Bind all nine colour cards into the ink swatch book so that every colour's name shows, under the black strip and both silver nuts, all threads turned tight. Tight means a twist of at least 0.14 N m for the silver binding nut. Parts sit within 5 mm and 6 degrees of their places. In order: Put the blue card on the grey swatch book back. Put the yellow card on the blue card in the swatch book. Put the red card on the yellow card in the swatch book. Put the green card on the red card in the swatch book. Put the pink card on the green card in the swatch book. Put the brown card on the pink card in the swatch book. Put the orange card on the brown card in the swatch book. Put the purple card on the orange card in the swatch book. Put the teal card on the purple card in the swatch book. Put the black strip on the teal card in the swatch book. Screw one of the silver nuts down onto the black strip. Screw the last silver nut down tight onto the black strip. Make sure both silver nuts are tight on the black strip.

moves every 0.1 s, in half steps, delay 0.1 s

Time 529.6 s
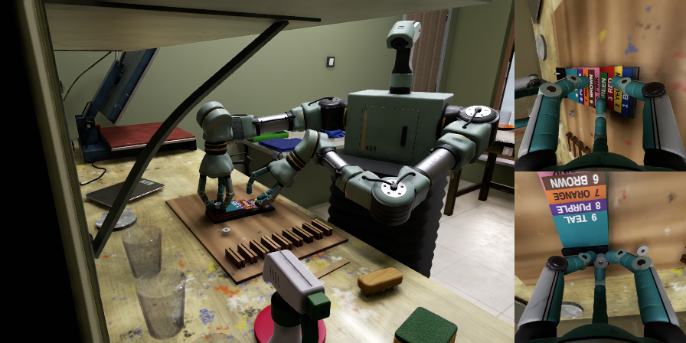C518 R469596467499600500477500403016t500485646i514509645m486508646e474557534 L496600489429570502547545576037t500527646i523487646m477488646e577579433

Lt500512503
hold
Lt500511503m489502502
Rt501508497i490494495m510495495
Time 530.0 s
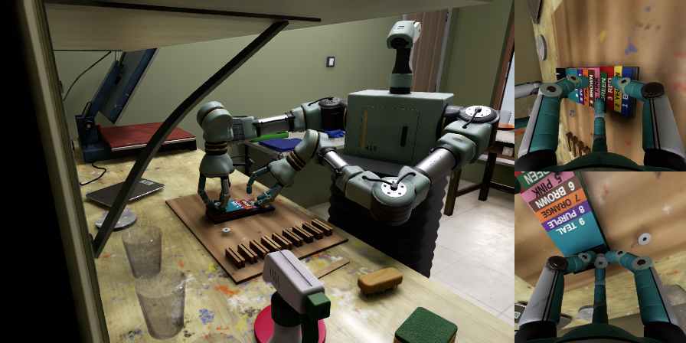C518 R469596467499600500457500410016t500485646i514509646m486508646e474558534 L496600489429570502547545576038t500526646i523487646m476485648e577579433

R503496500500496500500t500503499i496497498m504498498 Lm490503501
R503494500500494500500t500499500i501500500m499500500
R503492500500486500500t500498500i501501500m498501500e498484496 Lt500510503m490504501
R503494500500476500500t500497500i502502500m498501500e496476505
R501494498500442500500t500497500i503502500m498502500 Lm491505501
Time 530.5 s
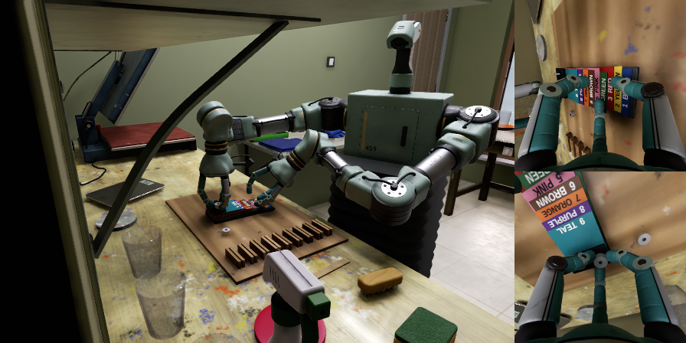C518 R469595467499600500459500409019t500483646i515509646m484509647e474558534 L496600489429570502547545576038t500526646i523487646m476484647e577579433

R500496500500402500500i502501500
R500498500500368500500 Lt500510503m491506501
R502498501500350500500t500498500i501500500m499501500
R503498500500344500500t500498500m499501500 Lm492506500
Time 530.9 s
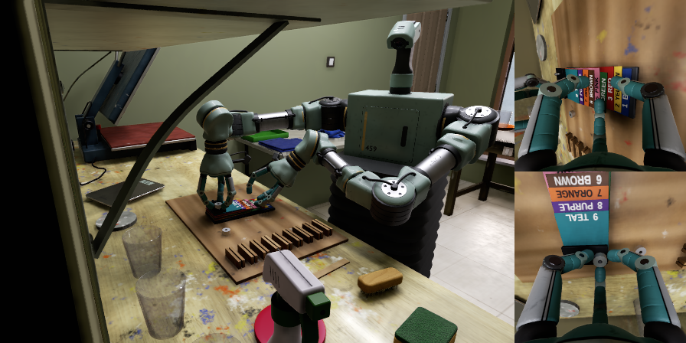C518 R469595467499600500501500400024t500480646i517511646m482510647e473553535 L496600489429570502547545576038t500526646i523487646m476484647e577579433

R503498500500342500500t500498500i502500501 Lt500509502m492507500
R502498501501342498500
R500498500500342500500m499500500 Lt500509503m492507501
R500498500500342500500
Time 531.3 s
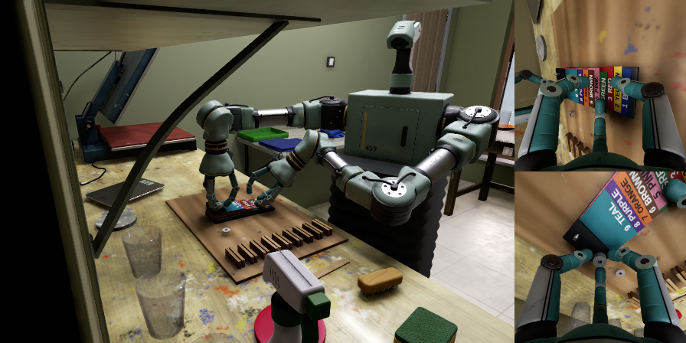C518 R469595467500600500576500435027t500478646i519511647m481511647e473547536 L496600489429570503547545576037t500526646i523487646m476486646e577579433

R503498500500342500500 L502516501m493507501
R503498500500342500500
R503498500500342500500 L502518501m493507501
R500498500500344500500 Lt500509503
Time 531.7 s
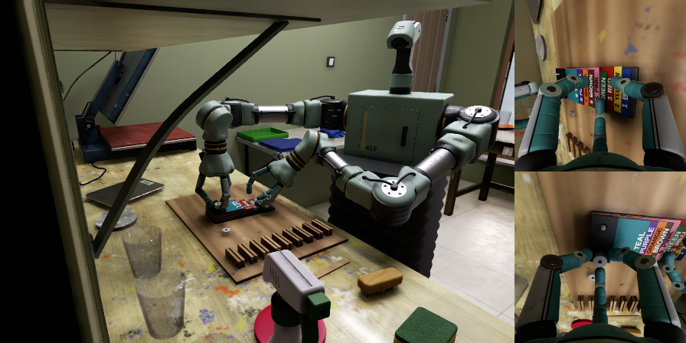C518 R469595467500600500599500516028t500478646i519511647m481511647e473543537 L496600489429570503547545576037t500526646i523487646m477486647e577579433

R500498500500344500500
R502498501500342500500 Lt500509503m492507501
R503498500500342500500
R502498501500342500500
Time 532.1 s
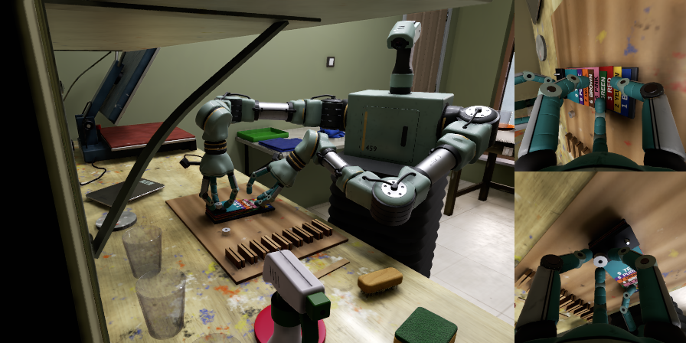C518 R469595467500600500553500585028t500478646i519511647m480511647e473538537 L496600489429570503547545576036t500525646i523487646m478487646e577579433

R502498501500342500500
R502498501500342500500
R502498501500342500500
R501498498500342500500 Lm491507501
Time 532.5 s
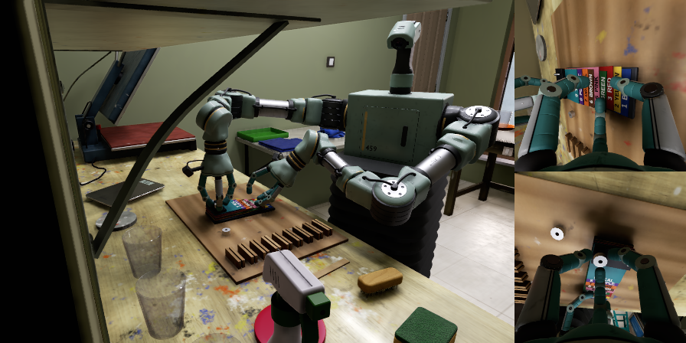C518 R469595467500600500470500595028t500478646i519511647m480511647e473535537 L496600489429570503547545576036t500525646i523487646m478487646e577579433

R501498498500342500500
R500498500500342500500 Lt500510503
R502498501500342500500
R502498501500342500500
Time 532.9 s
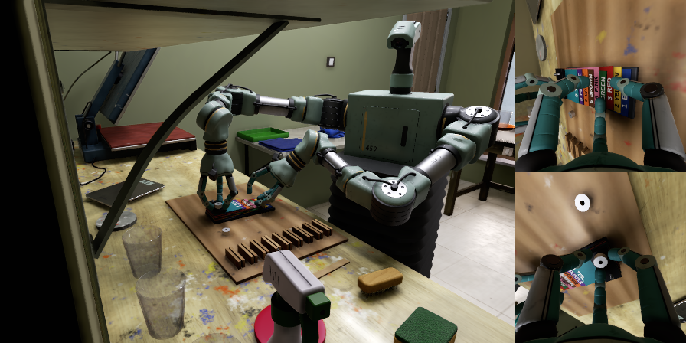C518 R469595467500600500408500539028t500478646i519511647m480511647e474531537 L496600489429570503547545576036t500525646i523487646m478487646e577579433

R502498501500346500500
R502498501500380500500
hold
R501498498500468500500 Lm490507501
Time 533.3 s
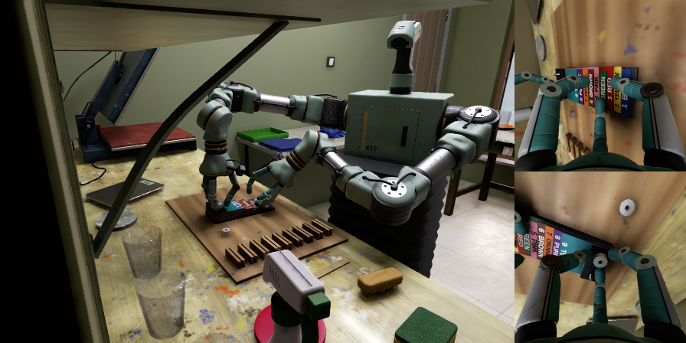C518 R469595467500600500409500459028t500478646i519511647m480511647e474529537 L496600489429570503547545576036t500525646i523487646m478487646e577579433

R501498498
hold
hold
R502498501500504500500t500504500i495498500m505498500
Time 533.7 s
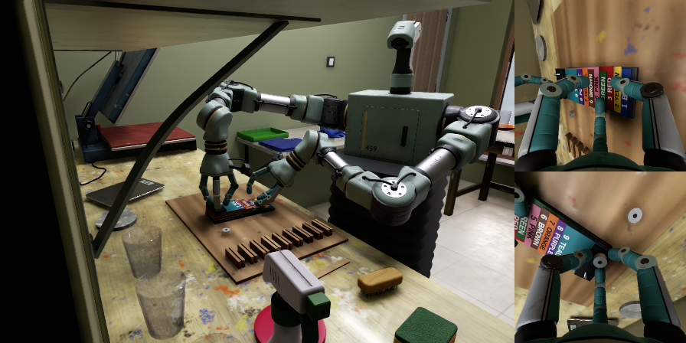C518 R469595467500600500416500446028t500478646i519511647m480511647e474528537 L496600489429570503547545576036t500525646i523487646m477487646e577579433

R500498500500508500500
R500498500500518500500t500504501i495497500m505497500
R500498500500534500500t500504501i496498500m504497500
R503498500500572500500t500501500i497499499m502498499
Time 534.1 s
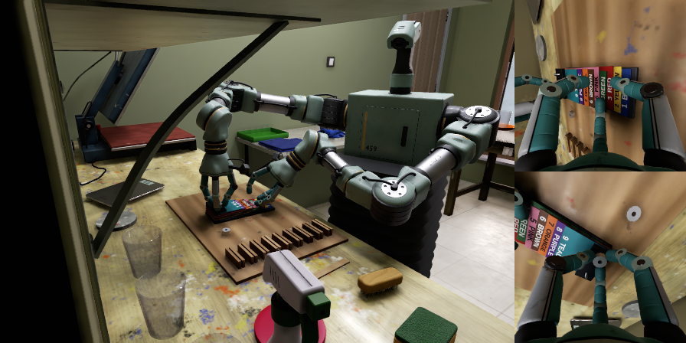C518 R469595467500600500413500451019t500482647i515509647m485509647e474528537 L496600489429570503547545576036t500525646i523487646m477487646e577579433

R503498500500608500500t500504497i493496496m507496496
R503498500500636500500t500508495i488493493m512492493 Lm489507501
R503498500500648500500t500510495i487493493m514491492 Lt500511503
R503496500500654500500m513491492
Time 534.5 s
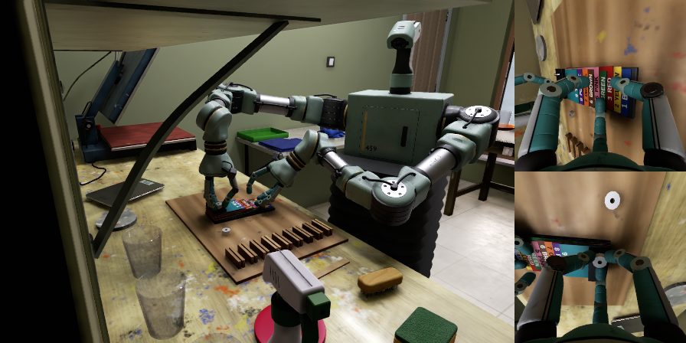C518 R469595467500600500400500505016t500483646i513507646m486509646e474530537 L496600489429570503547545576036t500525646i523487646m477487646e577579433

R503496500500656500500
R503496500500656500500m512491493
R503496500500656500500 Lm489506502
R502496501500654500500
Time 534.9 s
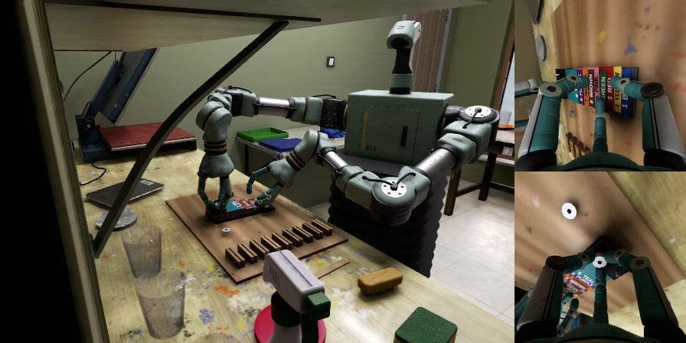C518 R469595467500600500438500578016t500483646i513508646m487509646e473533537 L496600489429570503547545576036t500526646i523487646m477487646e577579433

R502496501500656500500
R503496500500656500500
R503496500500656500500m511490493
R501496498500654500500
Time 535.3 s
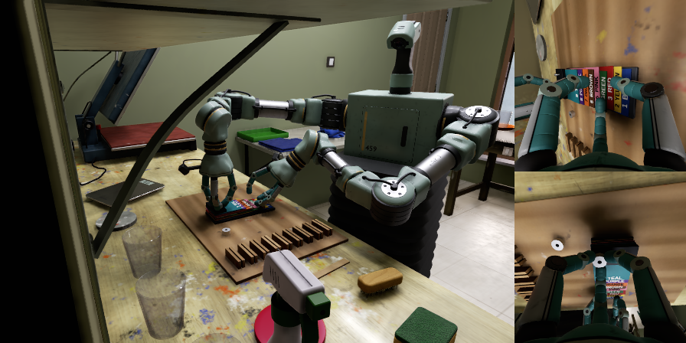C518 R469595467501600500518500598016t500483646i513507646m487509646e473536537 L496600489429570502547545576036t500526646i523487646m477487646e577579433

R501496498500654500500
R501496498500654500500
R500496500502656501500
R500496500502656501500
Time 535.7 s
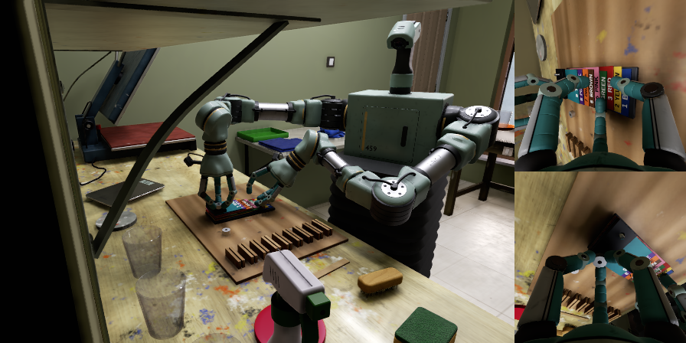C518 R469595467501600500585499552016t500483646i513508646m486509646e473540537 L496600489429570502547545576036t500526646i523487646m477487647e577579433

R500496500502656501500 Lm488505502
R500496500499656502500 Lt500510503
R500496500499656502500
R500496500500654500500
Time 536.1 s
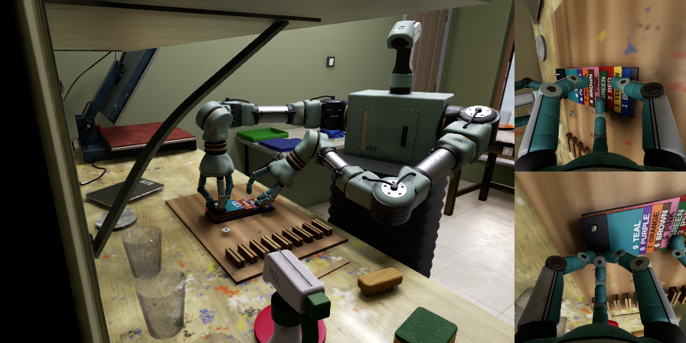C518 R469595467500600500596500470016t500483646i513508646m486509646e473543537 L496600489429570502547545576036t500526646i523487646m477487647e577579433

R500498500500654500500
R500498500500654500500e502534487
R502496501500656500500
R502496501500656500500m510489493
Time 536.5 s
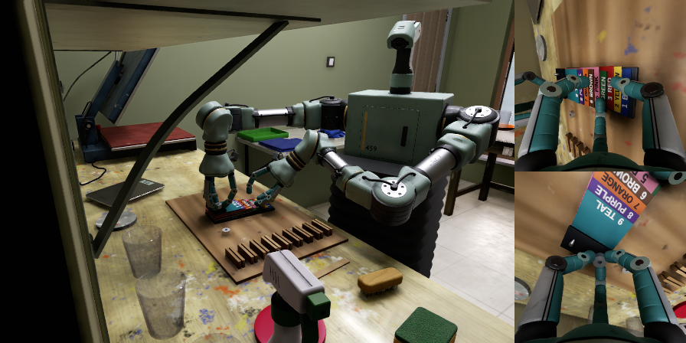C518 R469595466500600500542500409016t500483646i513507646m486508646e473548536 L496600489429570502547545576036t500526646i523487646m477487647e577579433

R502496501500648500500
R502496501500608500500
R502496501500562500500
Lm487504501
